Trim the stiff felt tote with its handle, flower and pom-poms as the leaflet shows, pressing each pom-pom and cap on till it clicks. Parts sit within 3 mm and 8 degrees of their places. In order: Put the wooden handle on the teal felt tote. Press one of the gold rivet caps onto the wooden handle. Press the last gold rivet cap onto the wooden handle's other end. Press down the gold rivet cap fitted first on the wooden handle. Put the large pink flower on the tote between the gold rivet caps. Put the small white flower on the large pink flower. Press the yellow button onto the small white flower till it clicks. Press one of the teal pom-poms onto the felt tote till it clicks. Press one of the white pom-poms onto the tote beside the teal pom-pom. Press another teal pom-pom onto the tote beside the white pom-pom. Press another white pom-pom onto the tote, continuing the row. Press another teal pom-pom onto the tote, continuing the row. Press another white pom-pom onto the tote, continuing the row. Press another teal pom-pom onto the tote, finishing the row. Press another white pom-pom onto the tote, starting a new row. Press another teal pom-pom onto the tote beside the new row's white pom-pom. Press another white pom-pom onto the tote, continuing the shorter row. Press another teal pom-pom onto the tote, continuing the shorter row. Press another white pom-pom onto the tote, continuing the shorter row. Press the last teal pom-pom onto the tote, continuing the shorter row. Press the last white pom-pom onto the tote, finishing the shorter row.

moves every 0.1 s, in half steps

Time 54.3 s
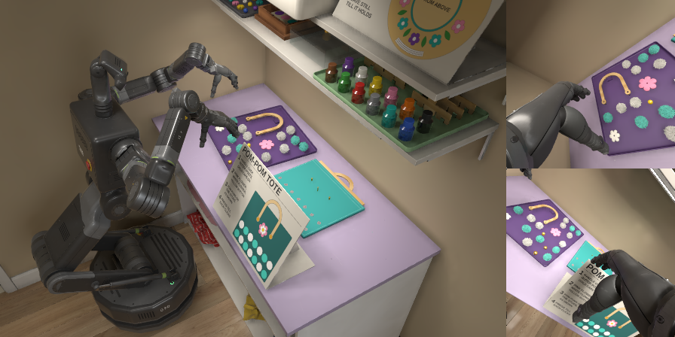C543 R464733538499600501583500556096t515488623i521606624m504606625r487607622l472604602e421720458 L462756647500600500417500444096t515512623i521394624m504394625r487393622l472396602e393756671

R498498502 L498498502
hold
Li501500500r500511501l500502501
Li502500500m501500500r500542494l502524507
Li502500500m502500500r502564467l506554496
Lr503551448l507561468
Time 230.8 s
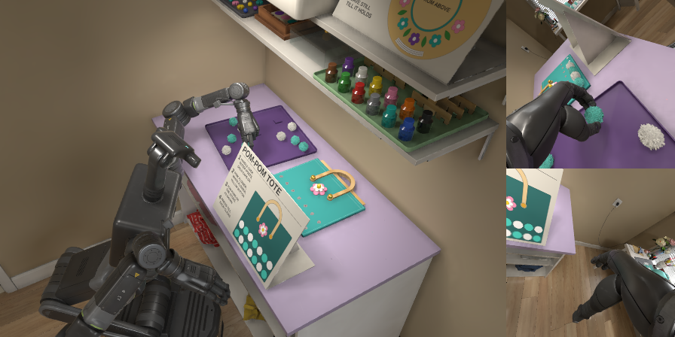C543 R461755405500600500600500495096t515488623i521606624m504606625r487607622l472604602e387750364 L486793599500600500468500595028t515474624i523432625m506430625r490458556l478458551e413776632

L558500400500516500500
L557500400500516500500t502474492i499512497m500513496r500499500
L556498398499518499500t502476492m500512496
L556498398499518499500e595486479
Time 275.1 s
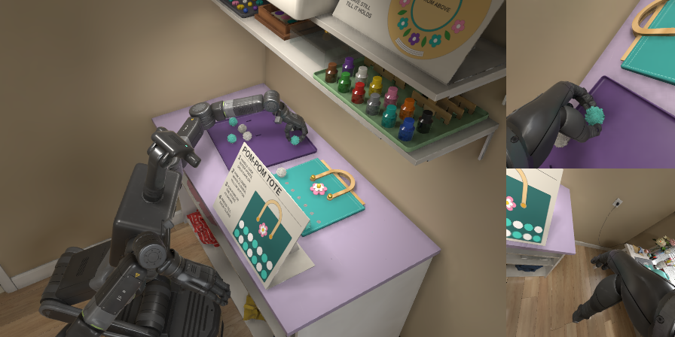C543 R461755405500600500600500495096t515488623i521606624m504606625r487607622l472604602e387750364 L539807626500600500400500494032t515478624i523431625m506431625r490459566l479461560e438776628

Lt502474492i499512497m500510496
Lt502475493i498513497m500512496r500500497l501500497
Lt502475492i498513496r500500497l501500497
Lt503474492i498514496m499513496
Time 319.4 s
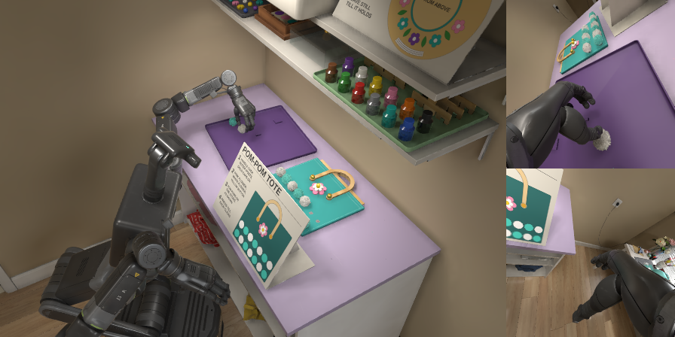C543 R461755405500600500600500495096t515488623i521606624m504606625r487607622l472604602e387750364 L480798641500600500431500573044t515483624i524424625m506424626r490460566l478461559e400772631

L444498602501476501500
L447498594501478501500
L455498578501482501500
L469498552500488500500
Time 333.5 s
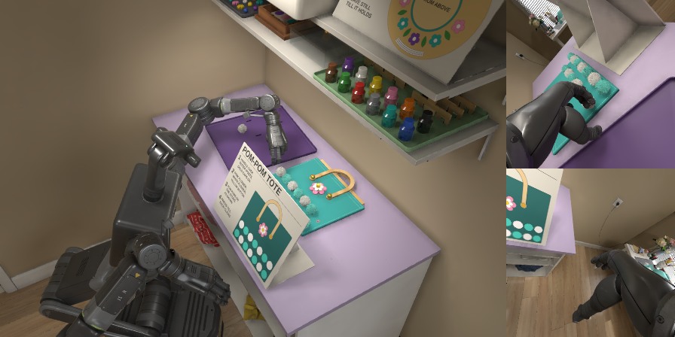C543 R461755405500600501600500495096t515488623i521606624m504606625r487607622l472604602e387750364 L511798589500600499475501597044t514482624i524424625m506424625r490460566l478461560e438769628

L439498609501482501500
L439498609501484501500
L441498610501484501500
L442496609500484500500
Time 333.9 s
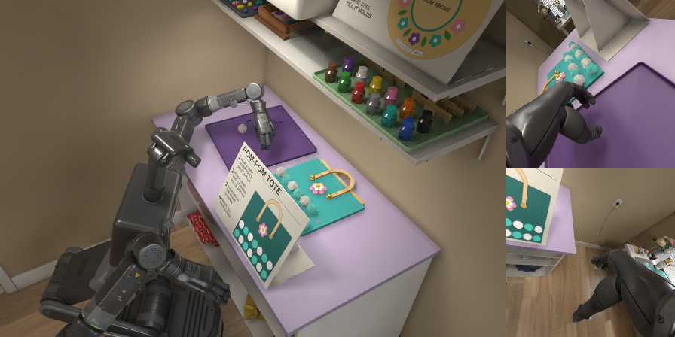C543 R461755405500600501600500495096t515488623i521606624m504606625r487607622l472604602e387750364 L500798611500600500464501593044t514482624i524424625m506424625r490460566l478461560e424775631

L442498606501482501500
L441498607501482501500e457522503
L441498610501482501500e466520501
L442498609500484500500e474518502
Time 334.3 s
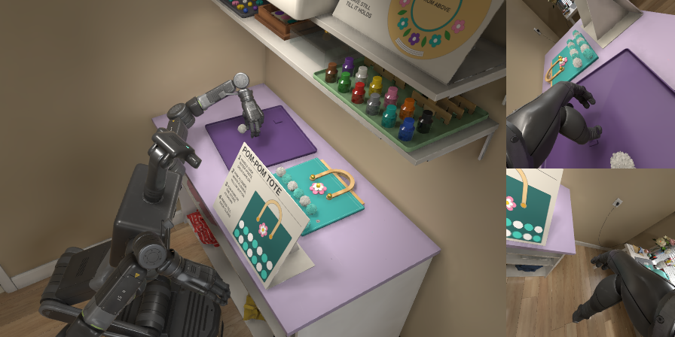C543 R461755405500600500600500495096t515488623i521606624m504606625r487607622l472604602e387750364 L488798632500600499453501588044t514482624i524424625m506424625r490460566l478461560e415779632

L445496603501484501500e483510502
L450498591501486501500e490504501
L461496573501488501500e496500501
L477498543e501500501
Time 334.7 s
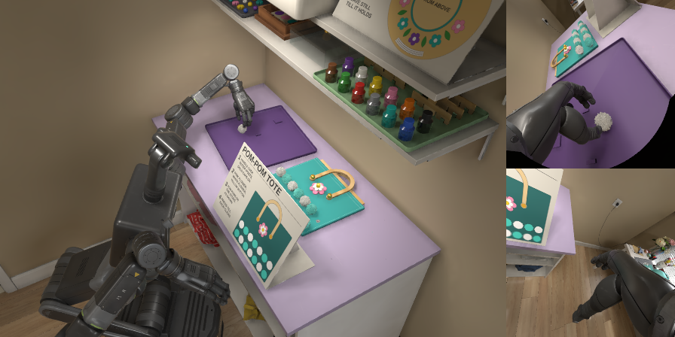C543 R461755405500600500600500495096t515488623i521606624m504606625r487607622l472604602e387750364 L479798649500600499445501583044t514482624i524424625m506424625r490460566l478461560e412780632

Le501500501
hold
hold
hold
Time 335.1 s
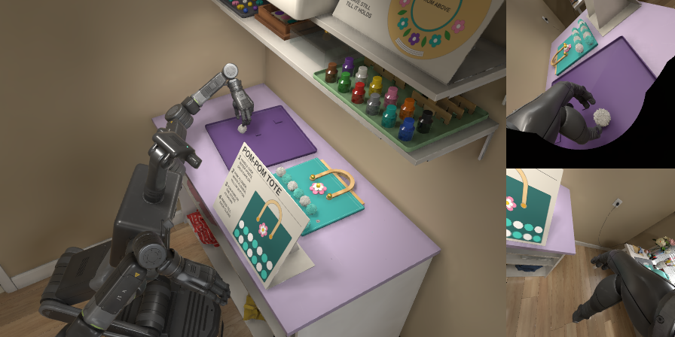C543 R461755405500600500600500495096t515488623i521606624m504606625r487607622l472604602e387750364 L479798650500600500445500583044t514482624i524424625m506424625r490460566l478461560e412780632

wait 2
L503496497
hold
L502496496
hold
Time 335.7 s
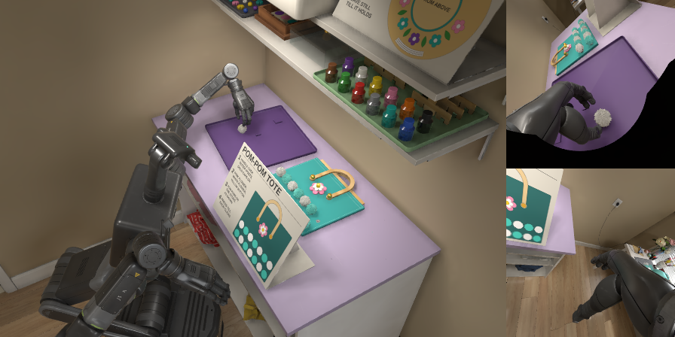C543 R461755405500600500600500495096t515488623i521606624m504606625r487607622l472604602e387750364 L479798650499600500445500583044t514482624i524424625m506424625r490460566l478461560e413780632

hold
hold
L499516499
L499536499501500499500t501500500
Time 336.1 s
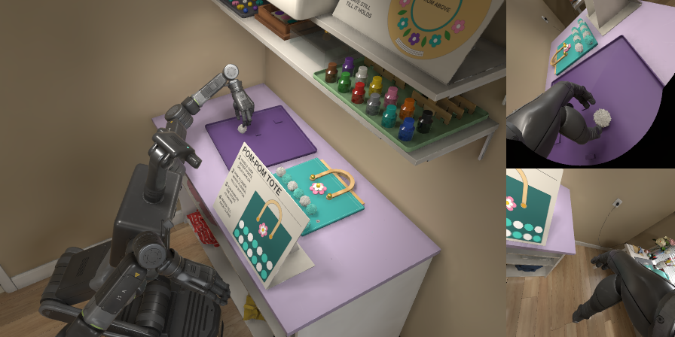C543 R461755405500600500600500495096t515488623i521606624m504606625r487607622l472604602e387750364 L479800649500600500445500583044t514482624i524424625m506424625r490460566l478461560e412780632

L499546499t501495500i499502500m500503499l501500499
L499540499t500499500m500501500l501500500
L499524499t500496500m500502500
Lt500501500m500499500
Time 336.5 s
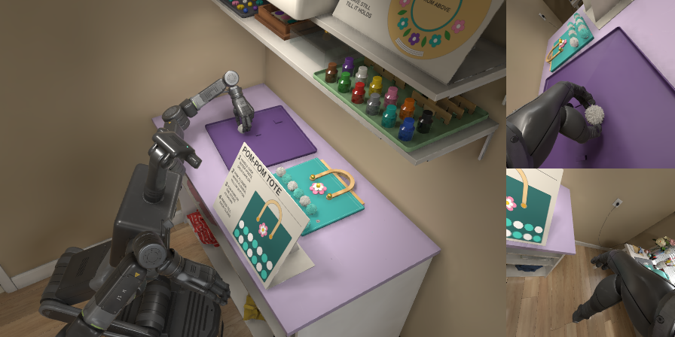C543 R461755405500600500600500495096t515488623i521606624m504606625r487607622l472604602e387750364 L479807650500600500445500583039t515479624i523426625m506426625r490460566l479461560e409782632

hold
Lt500499500i500502500m500503500
Lt500492500i500508500m500509500
L501498499t500497500i500501500m500501500
Lt501486497i500507499m500505498r500500498l500500498
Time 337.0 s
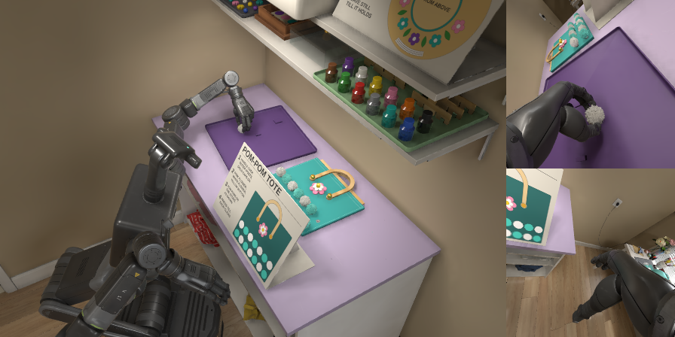C543 R461755405500600500600500495096t515488623i521606624m504606625r487607622l472604602e387750364 L479807650500600500445500583032t515477624i523430625m506430625r490460566l479461560e409782632

Lt502474492i499511497m499510496r500500497
Lt503467488i498517495m499516494l501500497
Li498517495r500500497
Lt503469488i498518495m500517494r500500497l501499497
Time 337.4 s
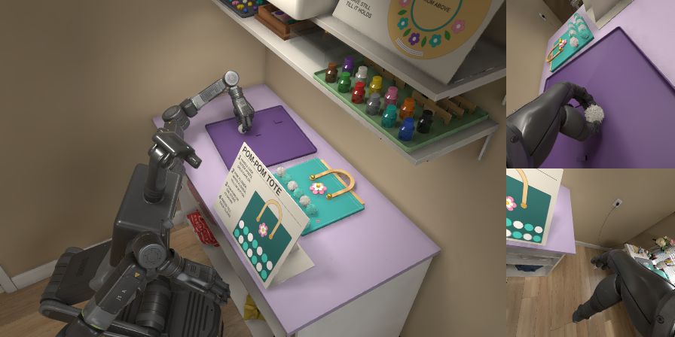C543 R461755405500600500600500495096t515488623i521606624m504606625r487607622l472604602e387750364 L479807650500600500445500583028t515473624i523430625m506430625r490460562l479461556e409782632

Li498518495
Lr500500497l500500498
Lt504468488l500500498
Lr500499497l500500498
L499484499
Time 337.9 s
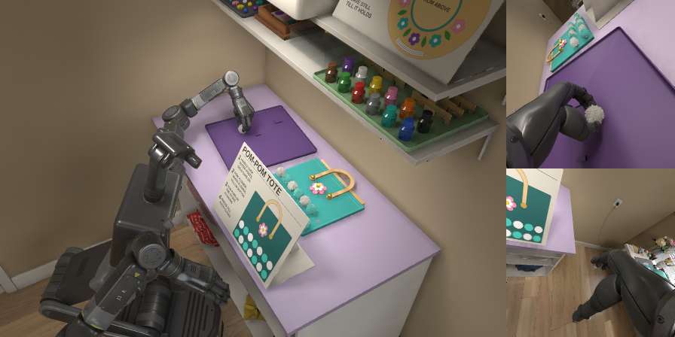C543 R461755405500600500600500495096t515488623i521606624m504606625r487607622l472604602e387750364 L479807649500600500445500583028t515474624i524431625m506430625r490460559l479460553e409782632

L499456499l500499498
L506434486500502500500
L519426464500504500500r499499499
L533442435500508500500
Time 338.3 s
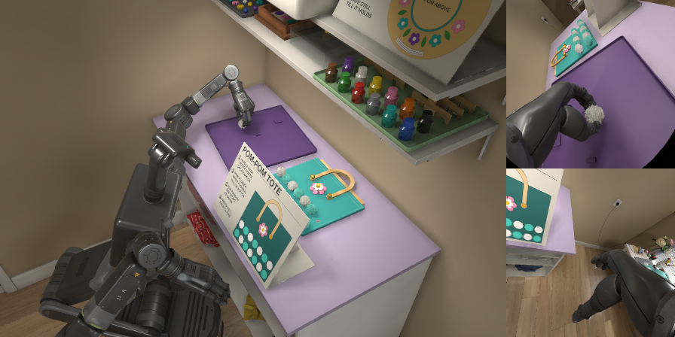C543 R461755405500600500600500495096t515488623i521606624m504606625r487607622l472604602e387750364 L480799648500600500445500584028t515474624i524431625m506431625r490459557l479459551e413780632

L546468410500512500500
L552490396500516500500r500499499l500499499
L556498392500516500500
L556498392500516500500
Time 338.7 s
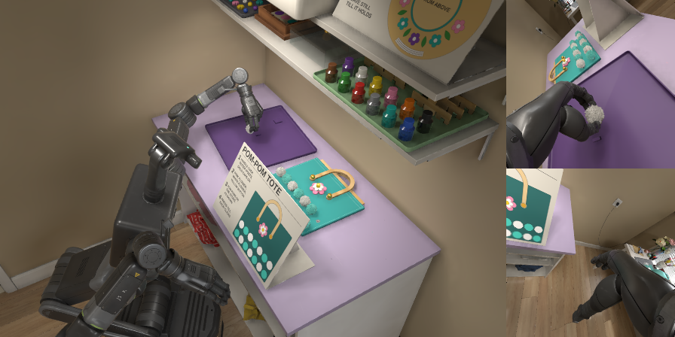C543 R461755405500600500600500495096t515488623i521606624m504606625r487607622l472604602e387750364 L490793629500600501454500589028t515474624i524431625m506431625r490458556l478458551e417778632

L555498391499516501500
L555498391497516500500
L555498391499516499500e550476495
Re501498499 L555498394499514499500e553468490
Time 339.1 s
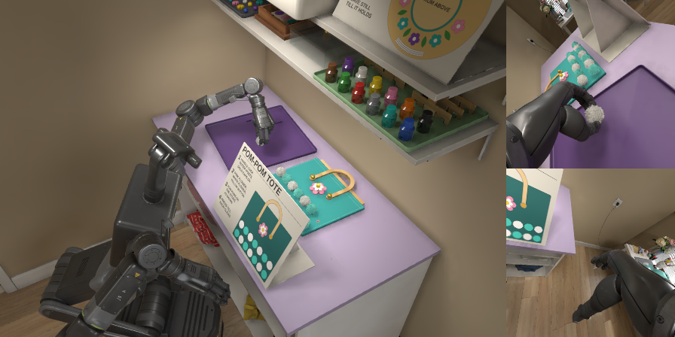C543 R461755405500600500600500495096t515488623i521606624m504606625r487607622l472604602e387750364 L501793608500600500464500593028t515474624i524431625m506431625r490458556l478458550e426774631

L554498392500514500500
L555498394499514499500
L556498392499516499500
L555498394499516499500
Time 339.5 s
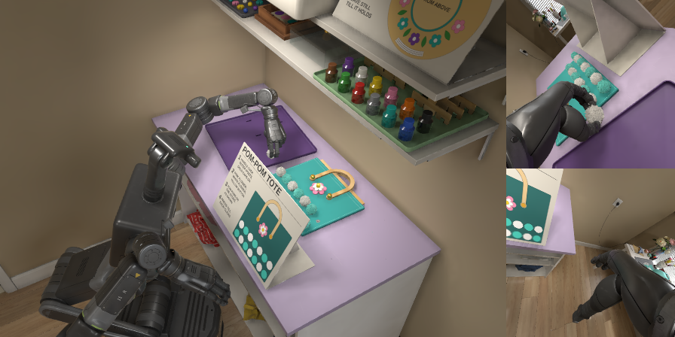C543 R461755405500600500600500495096t515488623i521606624m504606625r487607622l472604602e387750364 L512793587500600500474500596028t515474624i524431625m506431625r490458556l478458550e439768628

L554498392499516499500e580470466
L555498394499516499500e579468459
L555496394499516499500
L555496394500514500500
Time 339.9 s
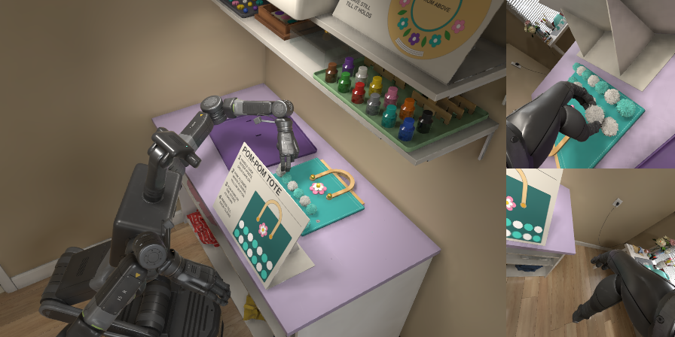C543 R461755405500600500600500495096t515488623i521606624m504606625r487607622l472604602e387750364 L524793566500600500484500599028t515474624i524431625m506431625r490458556l478458550e455762619

L554498392501514499500
L552498394500514497500e580480430
L552498394499516499500e578480422
L555498394499516499500
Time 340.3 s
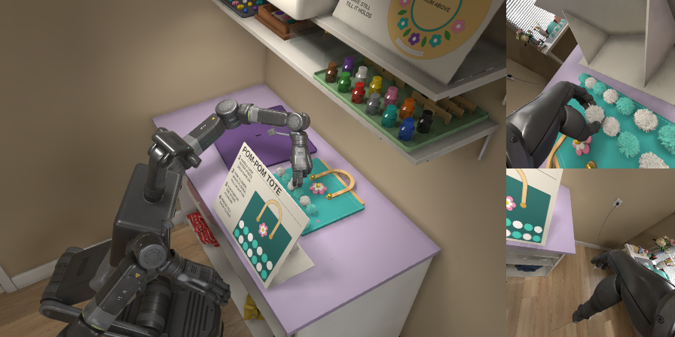C543 R461755405500600500600500495096t515488623i521606624m504606625r487607622l472604602e387750364 L534793545500600500494500600028t515474624i524431625m506431625r490458556l478458550e471758606

L555498394499516499500
L554498392499516499500
L553498395499514499500
L549498405501514499500e554498384
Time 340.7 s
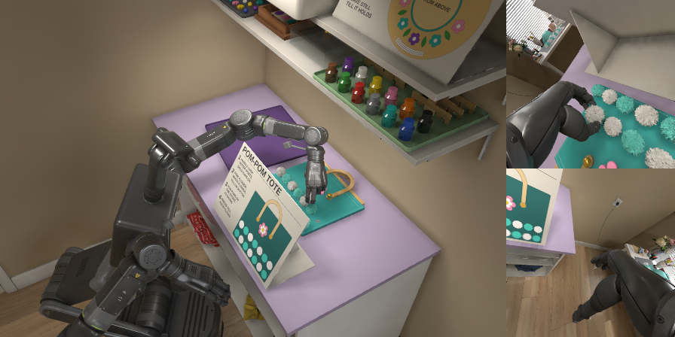C543 R461755405500600500600500495096t515488623i521606624m504606625r487607622l472604602e387750364 L546793524499600500505500600028t515474624i524431625m506431625r490458556l478458550e485758586

L541498420501512499500e539494392
L525498445501508499500
L511498474499504499500
L502498496
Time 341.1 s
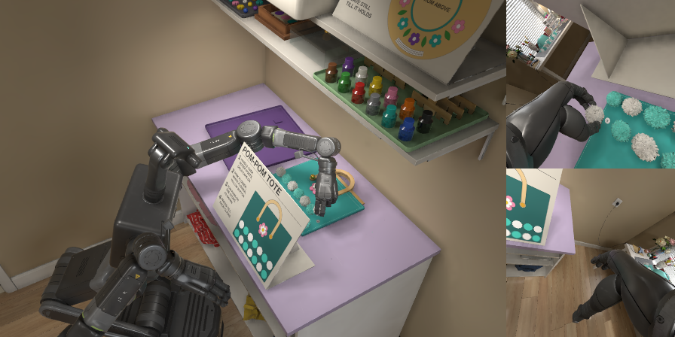C543 R461755404500600501600500495096t515488623i521606624m504606625r487607622l472604602e387750364 L552793511499600501511499599028t515474624i524431625m506431625r490458556l478458550e491757569

hold
hold
hold
hold
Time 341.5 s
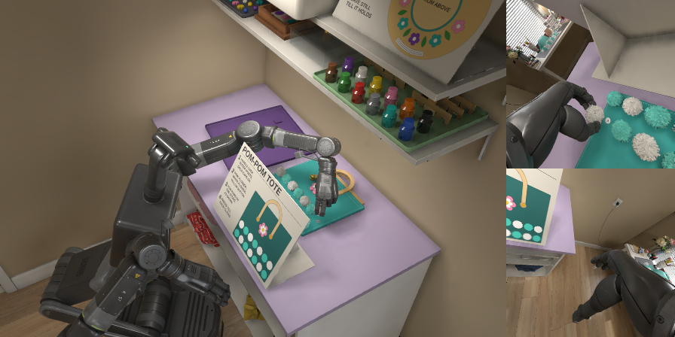C543 R461755405500600501600500495096t515488623i521606624m504606625r487607622l472604602e387750364 L552793512500600500512500599028t515474624i524431625m506431625r490458556l478458550e491757570

hold
L497498506
hold
hold
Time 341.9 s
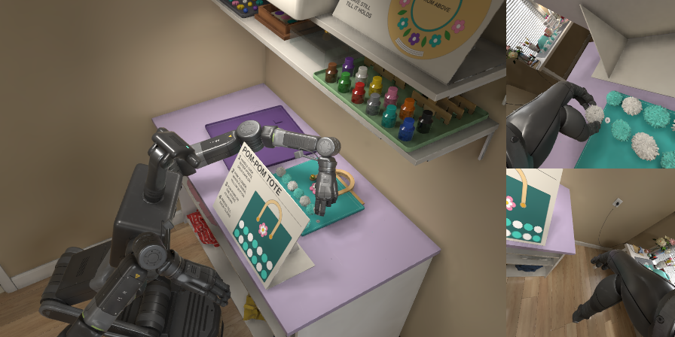C543 R461755405500600501600500495096t515488623i521606624m504606625r487607622l472604602e387750364 L552793512500600500511500599028t515474624i524431625m506431625r490458556l478458550e491757570

hold
L497520503
L498540504
L498552504
L500544503
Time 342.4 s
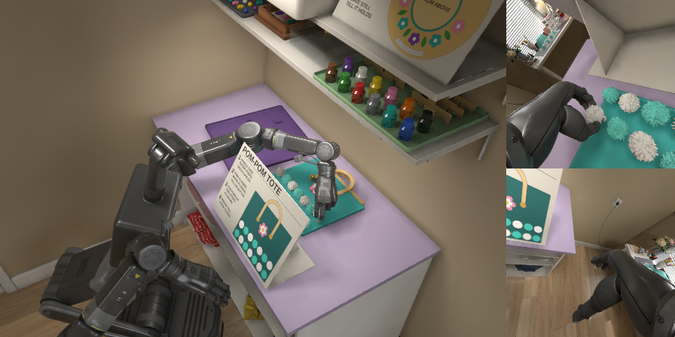C543 R461755405500600501600500495096t515488623i521606624m504606625r487607622l472604602e387750364 L552800512500600500511500599028t515474624i524431625m506431625r490458556l478458550e491761572

L497534503
L497528503
L497524503
L497526503
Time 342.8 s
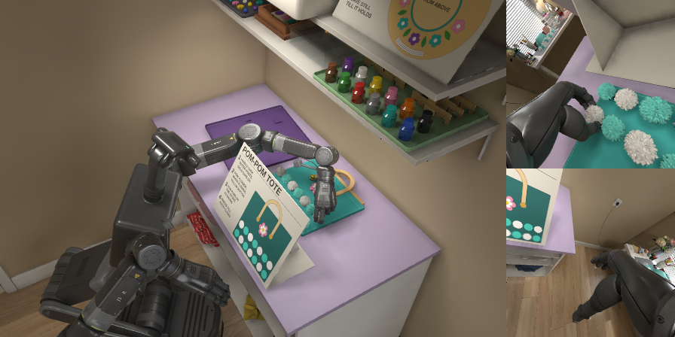C543 R461755404500600501600500495096t515488623i521606624m504606625r487607622l472604602e387750364 L552804512501600500511500599028t515474624i524431625m506430625r490458556l478458550e491764573

L500528503t505467487m499515495r500499500
L500526503
hold
hold
L500512503
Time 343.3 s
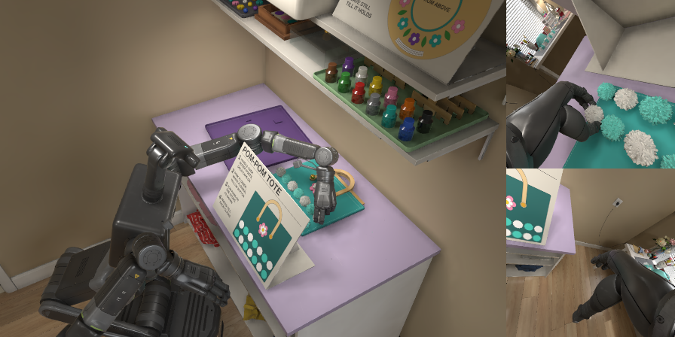C543 R461755405500600501600500495096t515488623i521606624m504606625r487607622l472604602e387750364 L552805512501600499511501599028t515474624i524431625m505430624r490457556l478458550e491764573

L498498504e499492499
L498490504e499486499
L497482503
L497482503t503468487m500516494
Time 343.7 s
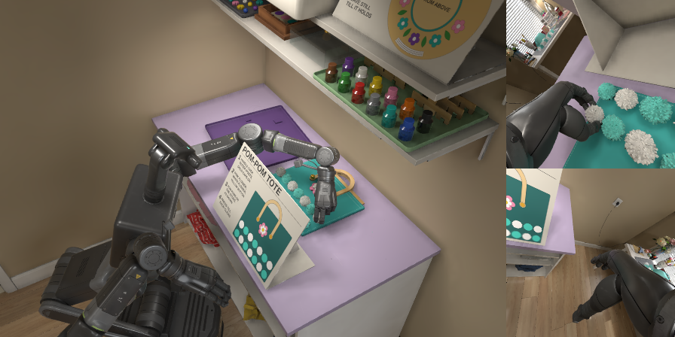C543 R462755404500600501600500495096t515488623i521606624m504606625r487607622l472604602e387750364 L552804512500600500512500599028t515473624i524431625m505430625r490457556l478458550e491763573

hold
hold
hold
hold
hold
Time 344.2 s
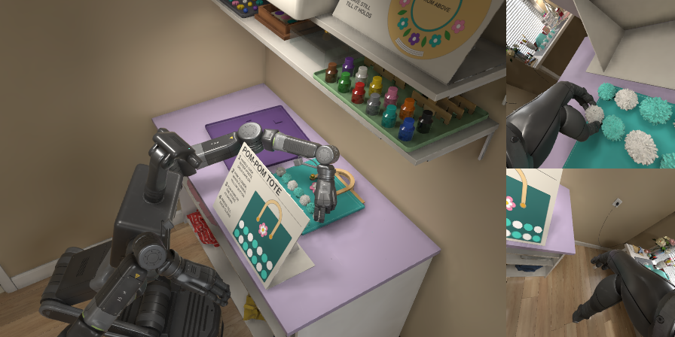C543 R461755405500600501600500495096t515488623i521606624m504606625r487607622l472604602e387750364 L552803512500600500511500599028t515473624i524431625m505431625r490457556l478458550e491762573

L499502501t502483495i499509498m500508497
L499508501t499500500i500501500m500501500
L499508501t500501500i500499500m500499500
Lt500501500i500499500m500499500
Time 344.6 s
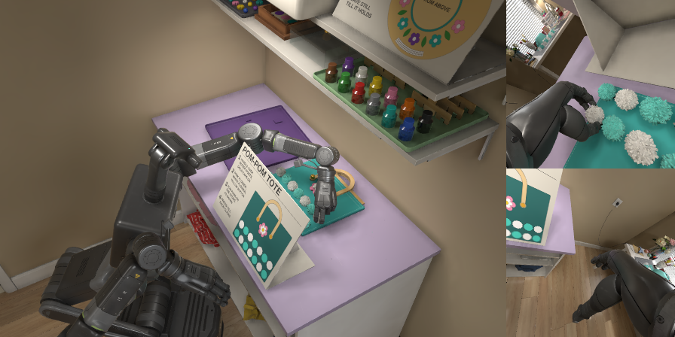C543 R461755404500600501600500495096t515488623i521606624m504606625r487607622l472604602e387750364 L552804512500600500512500599031t515475624i524430626m505429625r490457556l478458550e491763573

Lt500501500i500498500m500498500
Lt500502500i500497500m500497500
Lt500506500i500495500m500495500r500502503l500501503
Lt500505500i500497500m501497500r500503504
